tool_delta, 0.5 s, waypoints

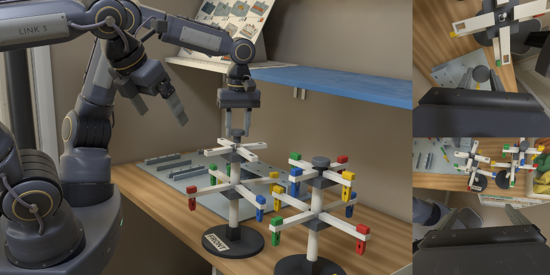R -86 192 840, 38 83 40, 72 0 -69, 110. L 91 319 1172, 0 100 0, -99 0 -16, 38. Base. Camera 597, 0 28 96, 100 -2 0

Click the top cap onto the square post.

R500500500 L600522449500500505492 B500500500
